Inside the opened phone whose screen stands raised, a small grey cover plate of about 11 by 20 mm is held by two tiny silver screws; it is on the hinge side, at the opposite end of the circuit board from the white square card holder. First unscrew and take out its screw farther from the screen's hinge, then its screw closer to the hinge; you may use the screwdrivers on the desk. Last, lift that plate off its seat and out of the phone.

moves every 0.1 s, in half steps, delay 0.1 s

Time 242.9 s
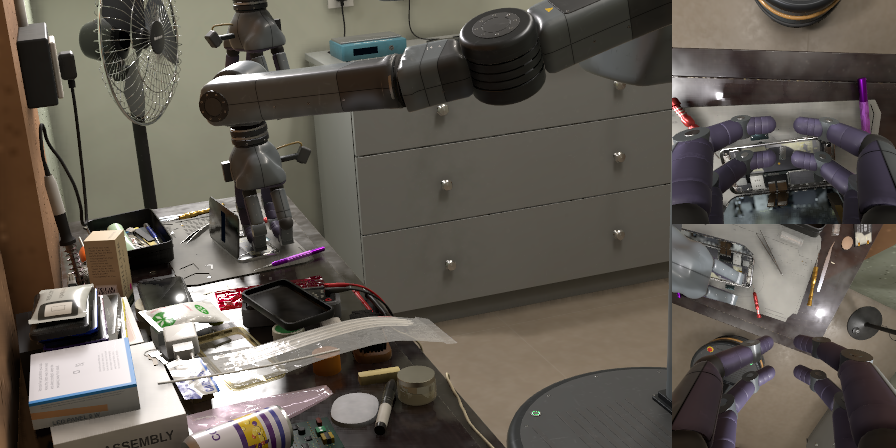C519 R454598705500600500437500577024t522478676i522522676m478522676r478478676e523551786 L456644654506600503527501404018t522519656i522482656m478482656r478518656e547565608

hold
hold
hold
hold
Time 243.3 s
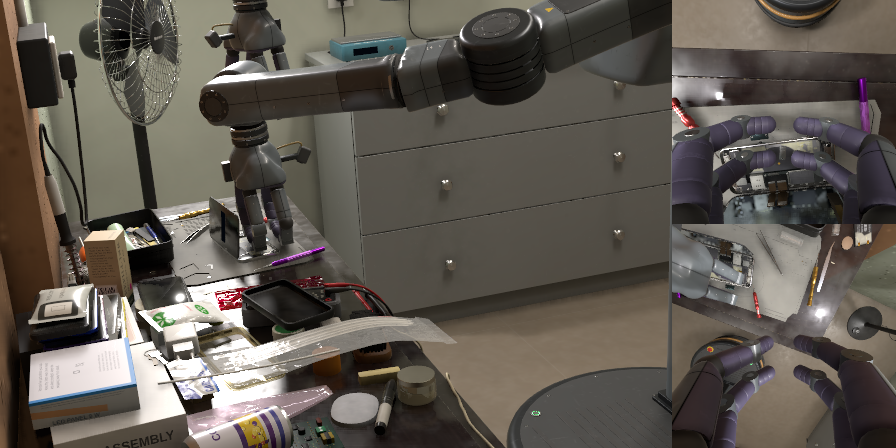C519 R454598705500600500437500577024t522478676i522522676m478522676r478478676e523551786 L456644654506600503527501404018t522519656i522482656m478482656r478518656e547565608

Lr500501501
hold
hold
hold
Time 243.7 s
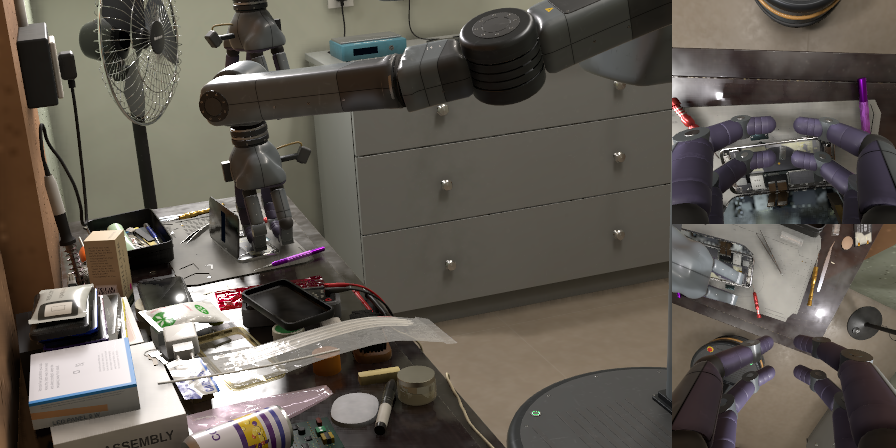C519 R454598705500600500437500577024t522478676i522522676m478522676r478478676e523551786 L456644654506600503527501404018t522519656i522482656m478482656r478518656e547565608

hold
Lm500499501r500501502
hold
Lm500498501
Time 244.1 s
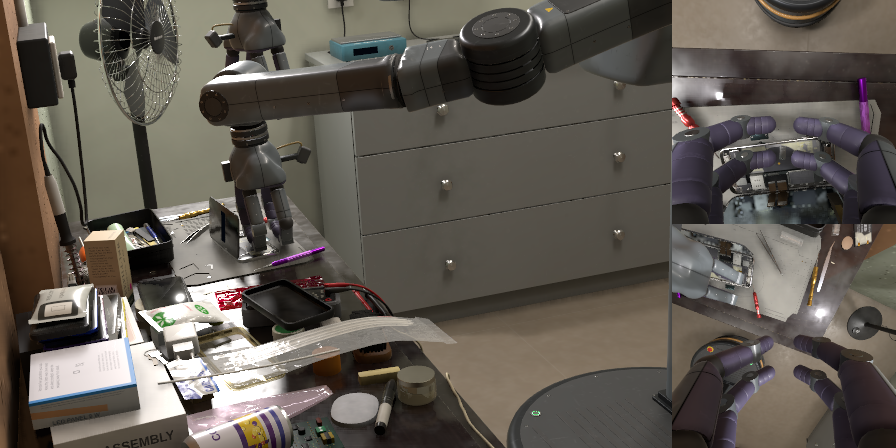C519 R454598705500600500437500577024t522478676i522522676m478522676r478478676e523551786 L456644655506600503527501404018t522519656i522482656m478482656r478518656e547565608

hold
Lm500499500r500501501
hold
hold
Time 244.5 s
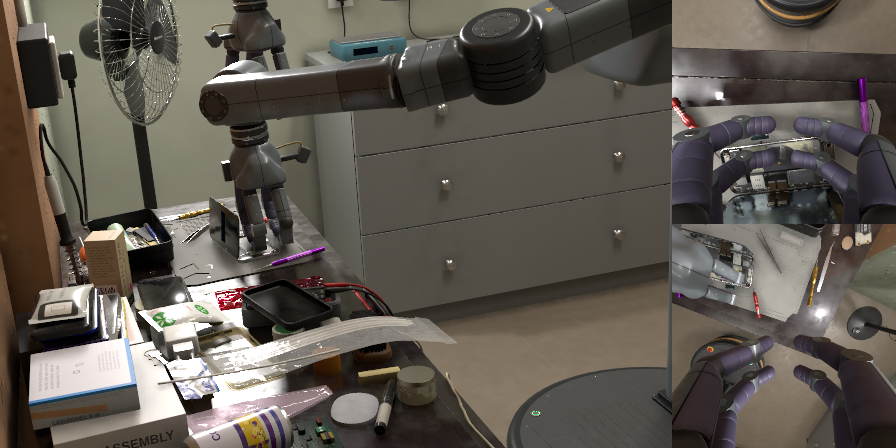C519 R454598705500600500437500577024t522478676i522522676m478522676r478478676e523551786 L456644655506600503527501404018t522519656i522482656m478481656r478518656e547565608

hold
hold
hold
hold
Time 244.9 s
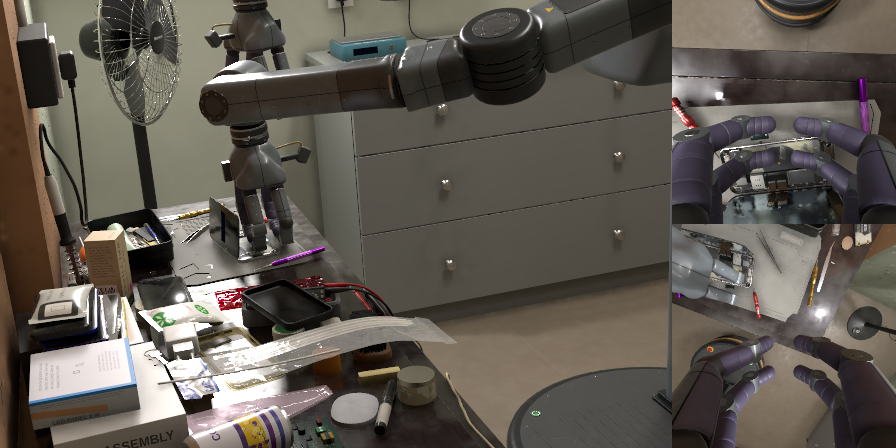C519 R454598705500600500437500577024t522478676i522522676m478522676r478478676e523551786 L456644655506600503527501404018t522519656i522482656m478481656r478518656e547565608

hold
hold
Lm500501500
hold
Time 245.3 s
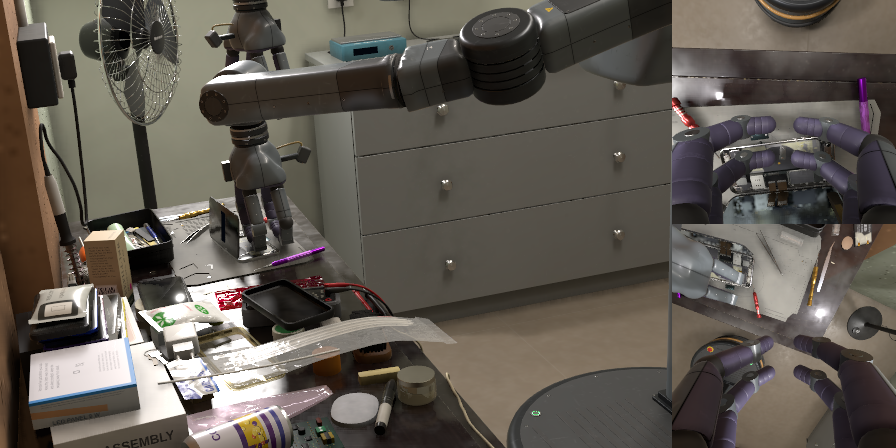C519 R454598705500600500437500577024t522478676i522522676m478522676r478478676e523551786 L456644655506600503527501404018t522519656i522482656m478481656r478518656e547565608

hold
Lr500502501
hold
hold
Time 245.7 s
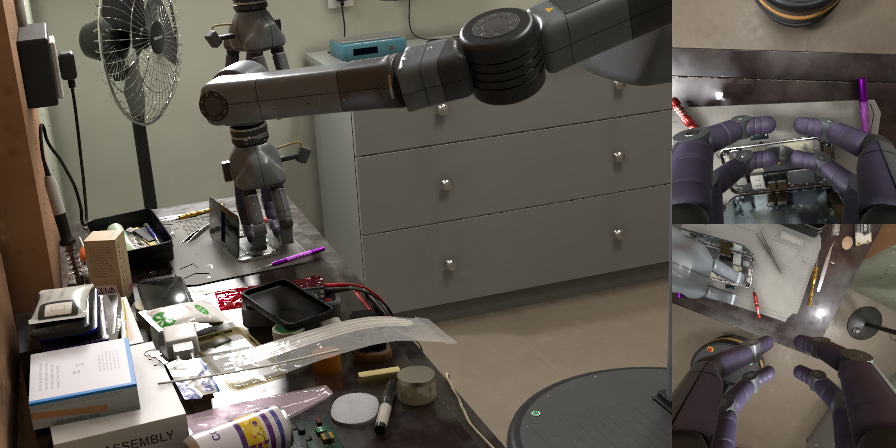C519 R454598705500600500437500577024t522478676i522522676m478522676r478478676e523551786 L456644655506600503527501404018t522519656i522482656m478482656r478519656e547565608

hold
hold
hold
Lm500499500
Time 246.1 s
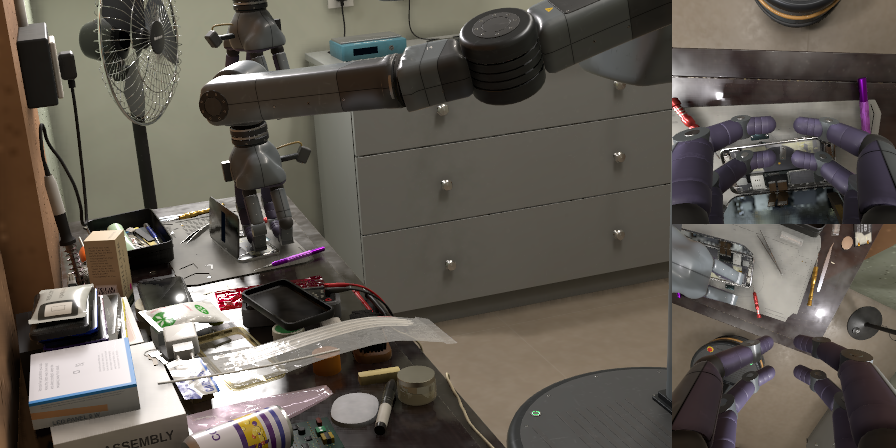C519 R454598705500600500437500577024t522478676i522522676m478522676r478478676e523551786 L456644655506600503527501404018t522519656i522482656m478482656r478519656e547565608

hold
hold
Lt500497500i500502500m500502500r500499501
Lt500495500i500505500m500505500r500495500
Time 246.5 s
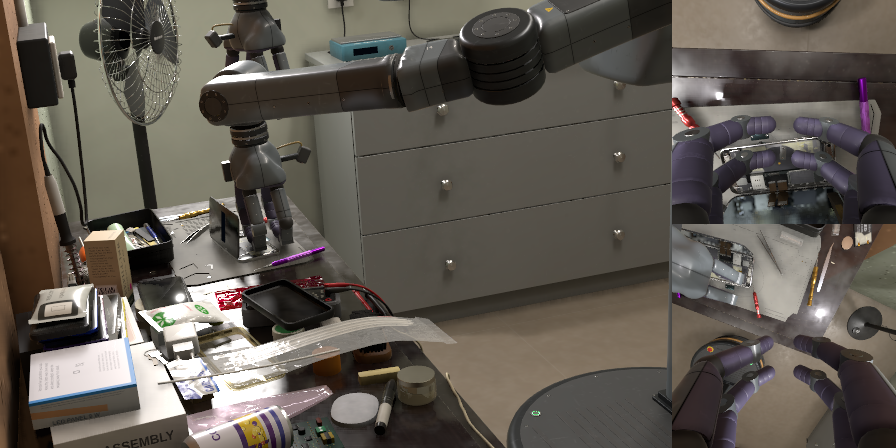C519 R454598705500600500437500577024t522478676i522522676m478522676r478478676e523551786 L456644655506600503527501404017t522518656i522482656m478481656r478519656e547565608

hold
Lt500496500i500505500m500505500r500495500
Lt500497500i500505500m500505500r500495500
Lt500497500i500505500m500505500
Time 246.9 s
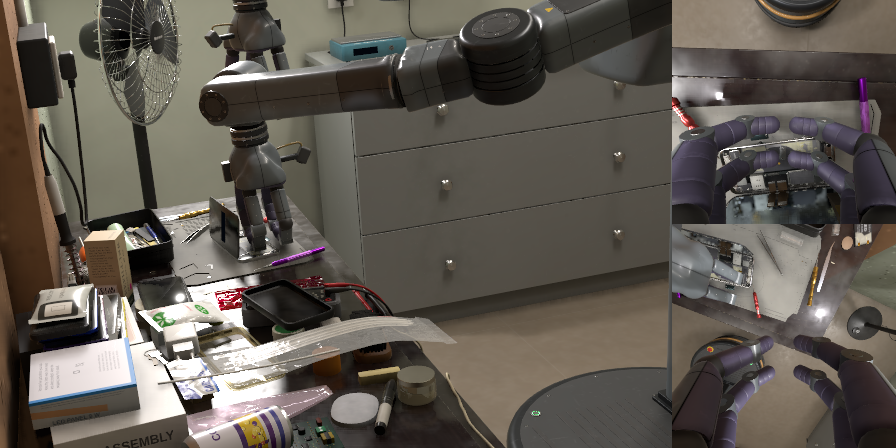C519 R454598705500600500437500577024t522478676i522522676m478522676r478478676e523551786 L456644655506600503527501404006t522513656i522488656m478488656r478513655e547565608

Lt500497500i500505500m500505500r500496500
Lt500496500i500505500m500501501r500499501
Lt500496500m500499500r500501500
Lt500496500
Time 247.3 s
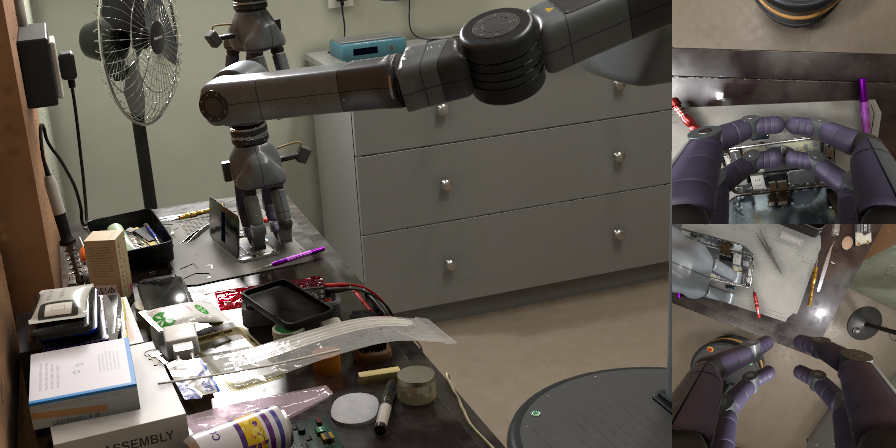C519 R454598705500600500437500577024t522478676i522522676m478522676r478478676e523551786 L456644655506600503527501404000t522509656i522492656m478490656r478511656e547565608

Lt500500499i500503498m500503499r500497499
Lt500500498m500504499r500497499
Lt500499498i500504497m500505499r500496499
hold
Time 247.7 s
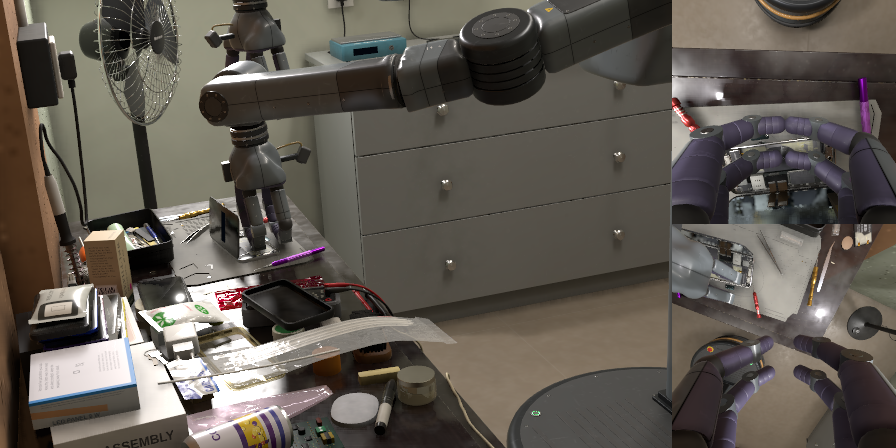C519 R454598705500600500437500577024t522478676i522522676m478522676r478478676e523551786 L456644655506600503527501404000t522509656i522493656m478490656r478511656e547565608

hold
hold
hold
hold
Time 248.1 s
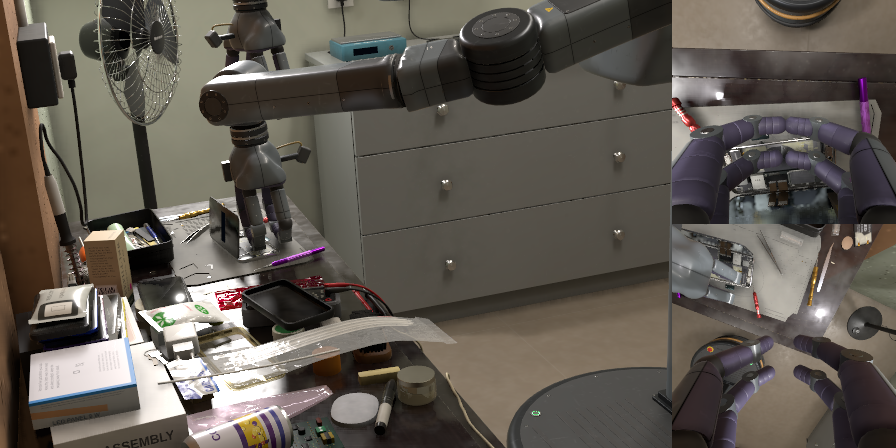C519 R454598705500600500437500577024t522478676i522522676m478522676r478478676e523551786 L456644655506600503527501404000t522509655i522493656m478490656r478512656e547565608

hold
hold
hold
hold
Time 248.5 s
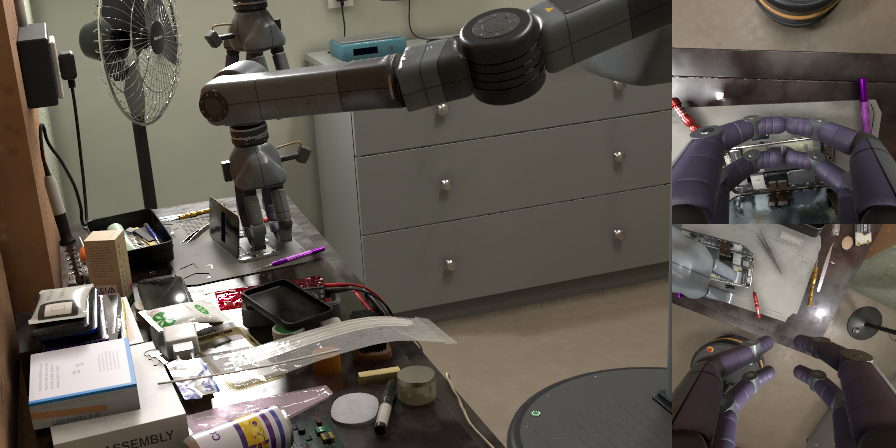C519 R454598705500600500437500577024t522478676i522522676m478522676r478478676e523551786 L456644655506600503527501404000t522509655i522493656m478490656r478512656e547565608

Lt500499499
hold
Li500502499
hold
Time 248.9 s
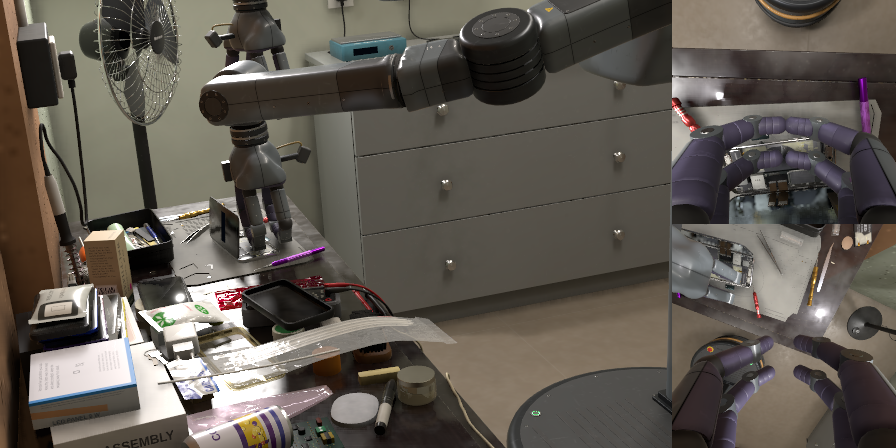C519 R454598705500600500437500577024t522478676i522522676m478522676r478478676e523551786 L456644655506600503527501404000t522509655i522493655m478490656r478512656e547565608

hold
hold
hold
L501500498
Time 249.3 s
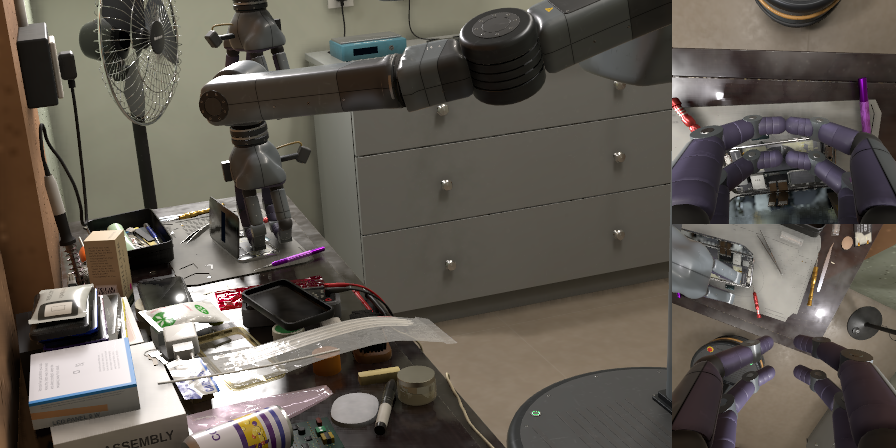C519 R454598705500600500437500577024t522478676i522522676m478522676r478478676e523551786 L456644655506600503527501404000t522509655i522493656m478490656r478512656e547565608

L501498498
L500494500
L500490500
L500484500
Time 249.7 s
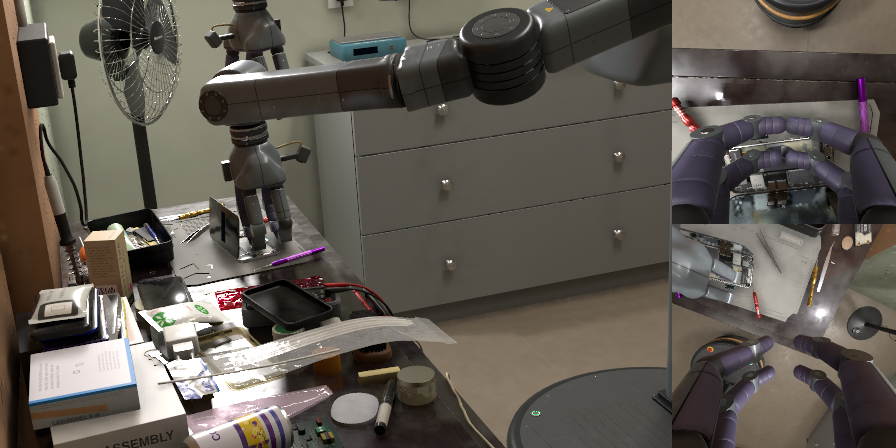C519 R454598705500600500437500577024t522478676i522522676m478522676r478478676e523551786 L456643654506600503527501404000t522509655i522493656m478490657r478512656e547565608

L502482501
hold
L500498500
hold
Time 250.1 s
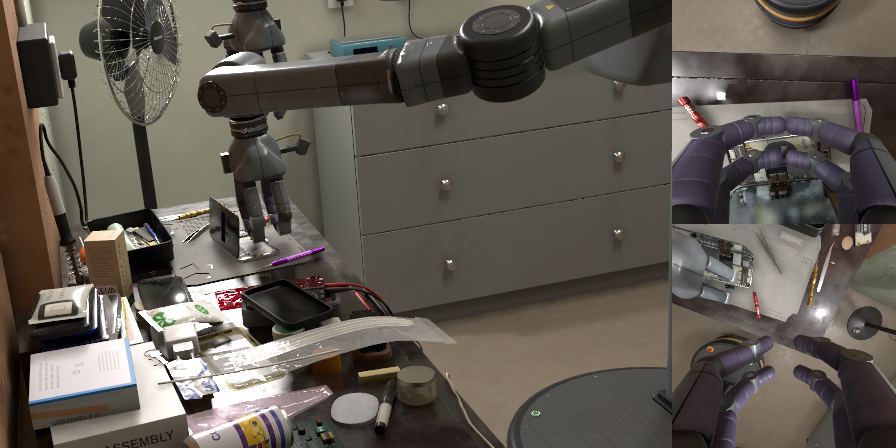C519 R454598705500600500437500577024t522478676i522522676m478522676r478478676e523551786 L456640654506600503527501404000t522509655i522493656m478490657r478512656e547564607

hold
hold
L510496503
L519494505
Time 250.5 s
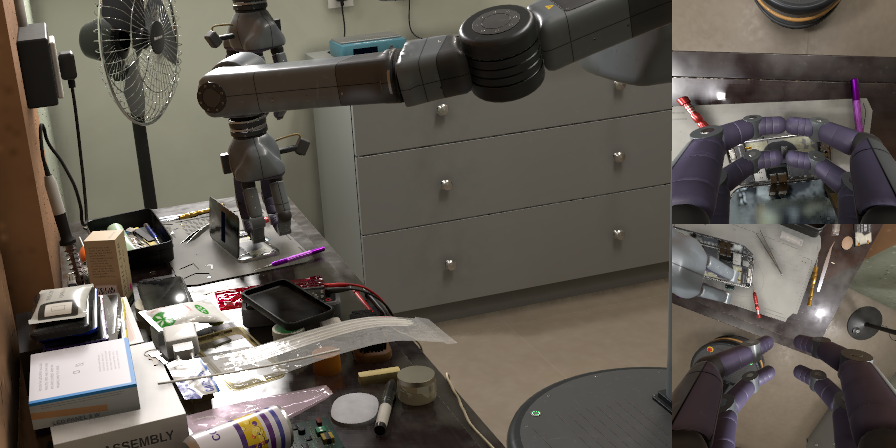C519 R454598705500600500437500577024t522478676i522522676m478522676r478478676e523551786 L456640655506600503527501404000t522509655i522493656m478490657r478512656e547564607

L530496504t500499500
L539498502
L540502505
L534508503t500499499
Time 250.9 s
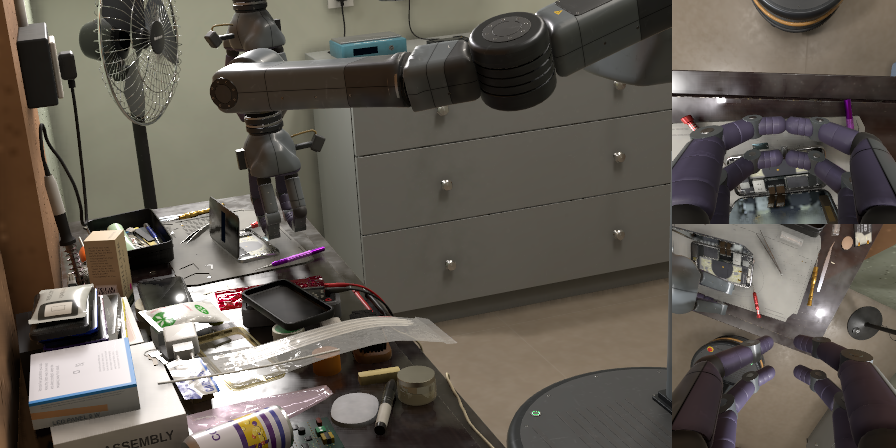C519 R454598705500600500437500577024t522478676i522522676m478522676r478478676e523551786 L464640656506600503528501404000t522510656i522493656m478490657r478512656e550567599

L520516502
L508520500
L502512501
L500504500
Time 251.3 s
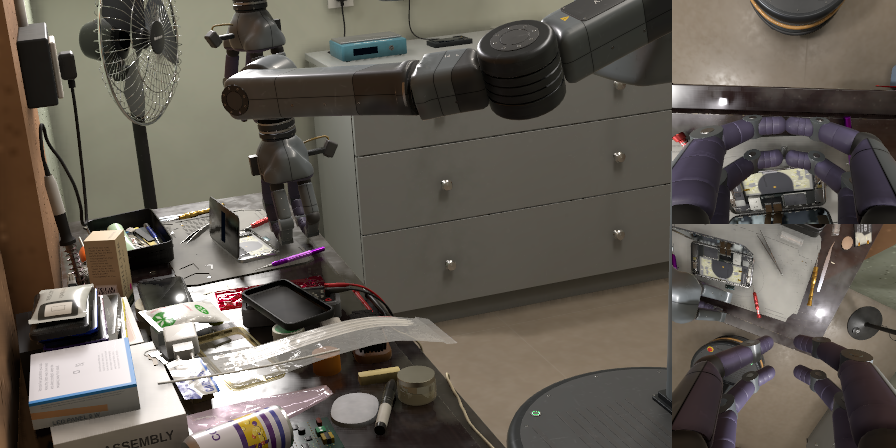C519 R454598705500600500437500577024t522478676i522522676m478522676r478478676e523551786 L467643656506600503527501404000t522510655i522493656m478490657r478512656e552569597

L500504500
L500506500
hold
hold
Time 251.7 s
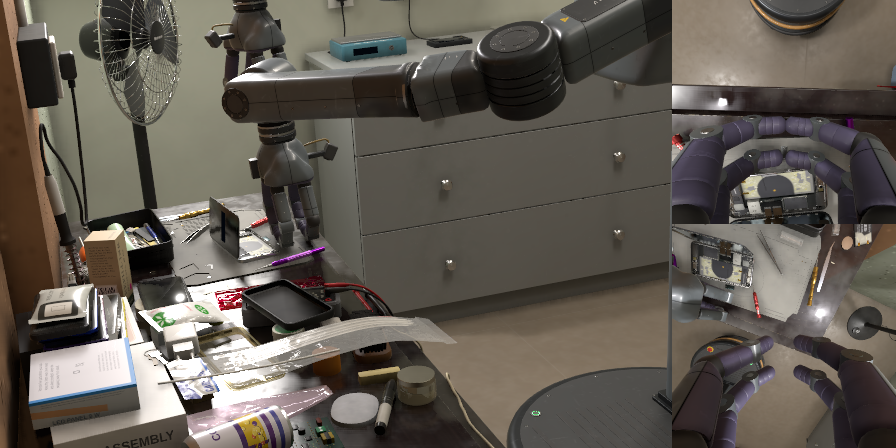C519 R454598705500600500437500577024t522478676i522522676m478522676r478478676e523551786 L467644656506600503527501404000t522510655i522493656m478490657r478512656e552569598

L500500500
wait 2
Lt500502499i500498499m500501498r500498498
Lt500506500i500492500m500496499r500503499
Lt500509501i500489500m500492499r500506499
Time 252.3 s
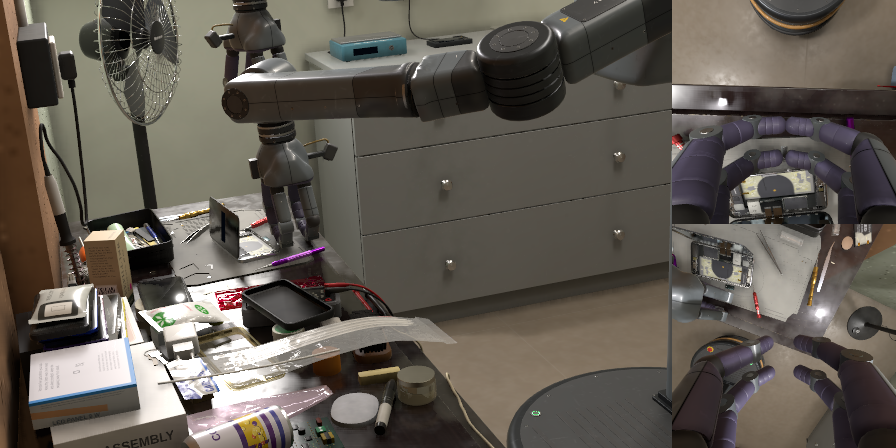C519 R454598705500600500437500577024t522478676i522522676m478522676r478478676e523551786 L467644656506600503527501404002t522512655i522491655m478489656r478512655e552569598

Lt500507501i500490501m500492500r500507500
L500500500
Lt500501500i500498500
Lt500499500
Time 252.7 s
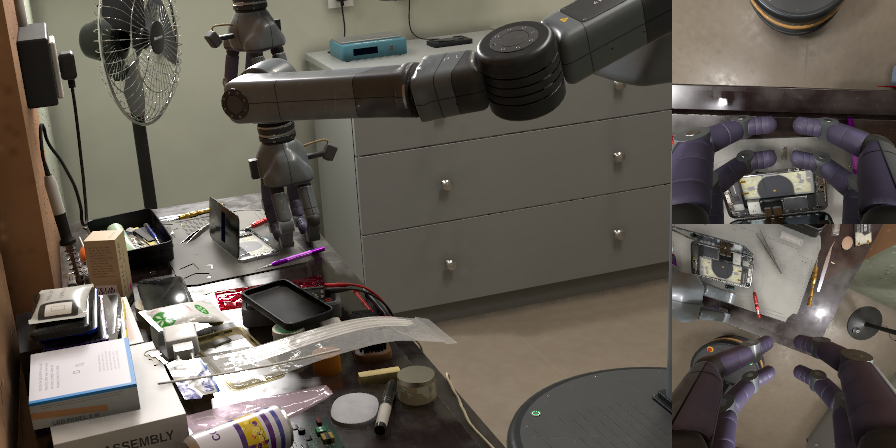C519 R454598705500600500437500577024t522478676i522522676m478522676r478478676e523551786 L466644656506600503527501404018t522519656i522482656m478482656r478518655e552569598

L500498500t500499500
L500486500
L503470497
L513452483
L524440467
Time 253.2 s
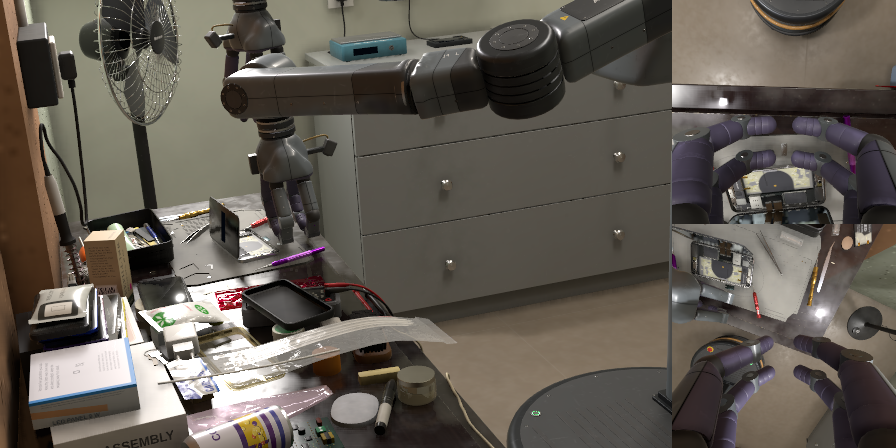C519 R454598705500600500437500577024t522478676i522522676m478522676r478478676e523551786 L467640656506600503527501404017t522518656i522482656m478482656r478518656e552567595

L538442446
L548450430
L553454423
L554456424
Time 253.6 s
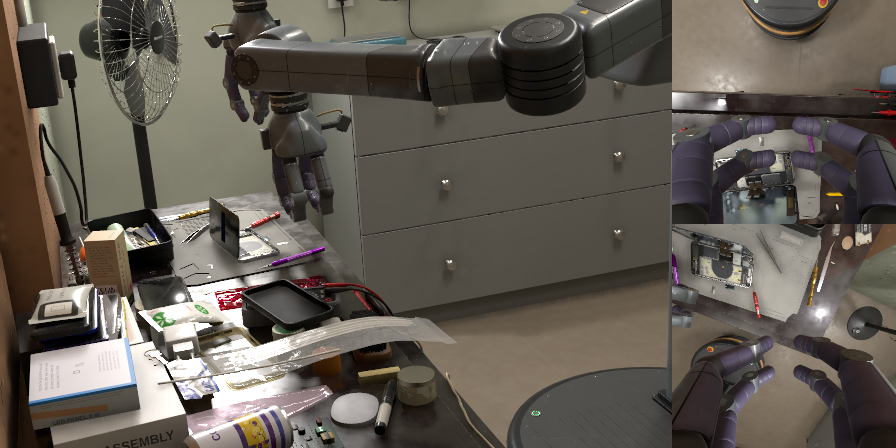C519 R454598705500600500437500577024t522478676i522522676m478522676r478478676e523551786 L477626641505600503527501404017t522518656i522482656m478482656r478518656e561564578

L554458424
L553456423
L553456423
L554458424
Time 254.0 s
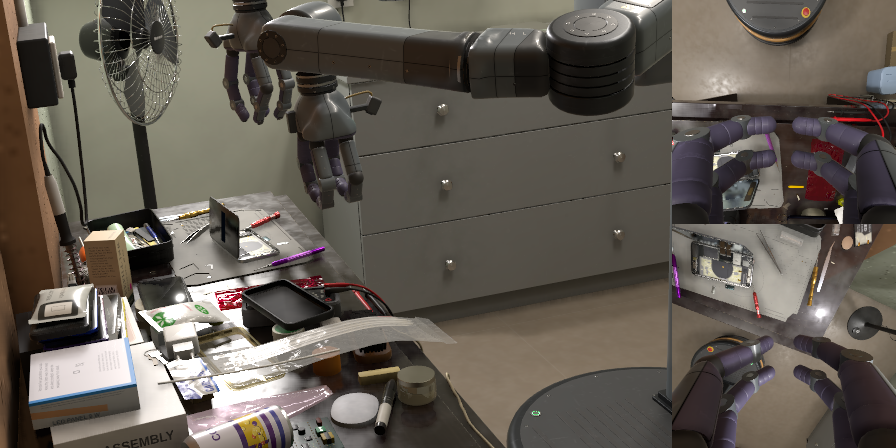C519 R454598705500600500437500577024t522478676i522522676m478522676r478478676e523551786 L489617625505600503527501404017t522518656i522482656m478482656r478518656e573561564

L551460427
L545464436
L528474458
L514488481
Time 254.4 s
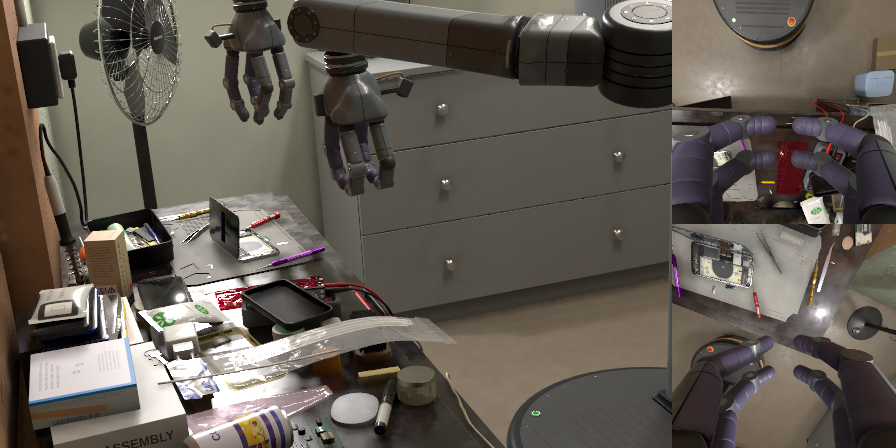C519 R454598705500600500437500577024t522478676i522522676m478522676r478478676e523551786 L498610612505600503528501404017t522518656i522482656m478482656r478519656e584558554

L504496493
hold
L500500500
hold
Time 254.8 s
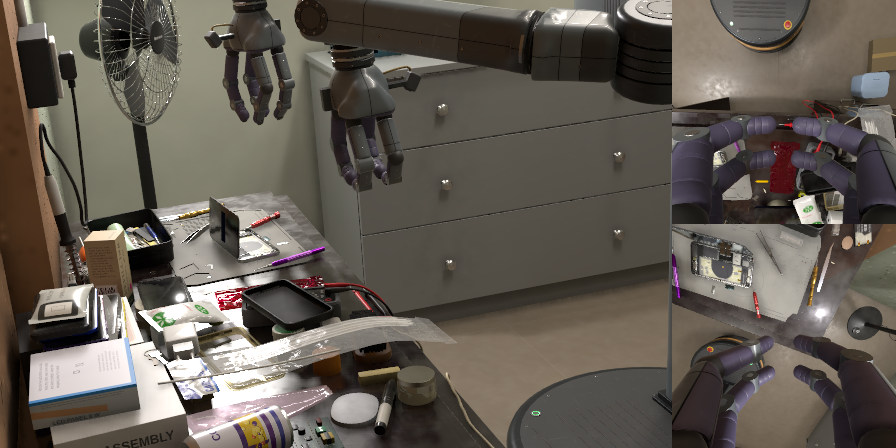C519 R454598705500600500437500577024t522478676i522522676m478522676r478478676e523551786 L499609610506600503527501404017t522518656i522482656m478482656r478519656e585557554

hold
hold
hold
hold
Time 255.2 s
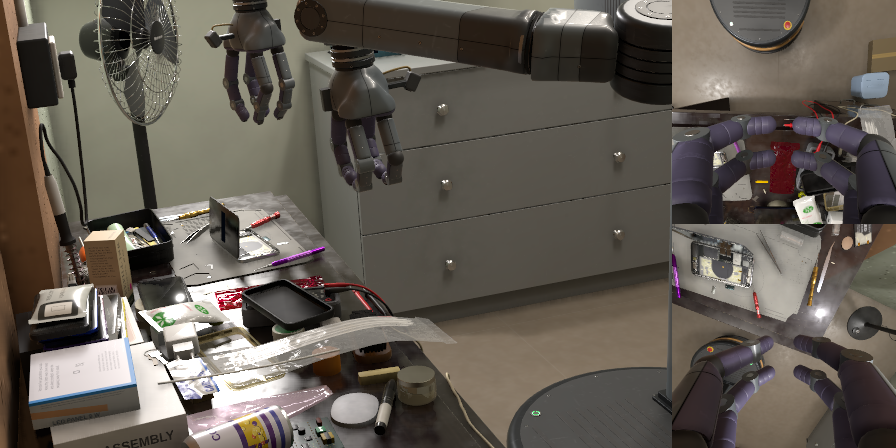C519 R454598705500600500437500577024t522478676i522522676m478522676r478478676e523551786 L499609611506600503527501404017t522518656i522482656m478482656r478519656e585557554

hold
hold
hold
hold
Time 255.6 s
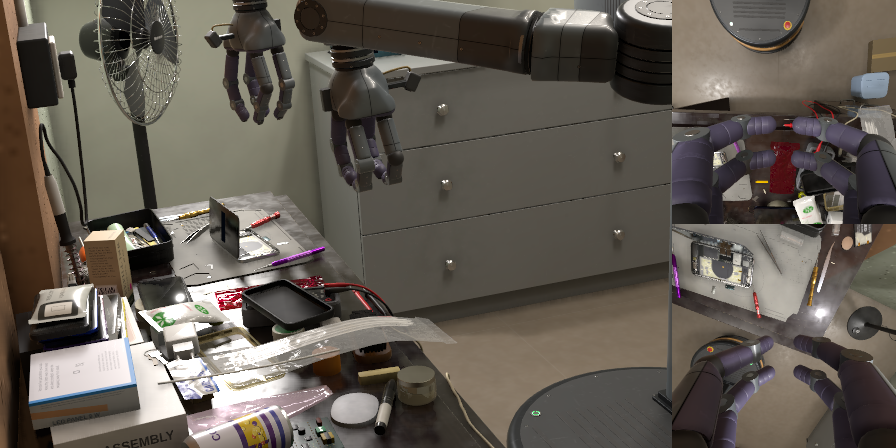C519 R454598705500600500437500577024t522478676i522522676m478522676r478478676e523551786 L499609611506600503527501404017t522518656i522482656m478482656r478519656e585557554

done
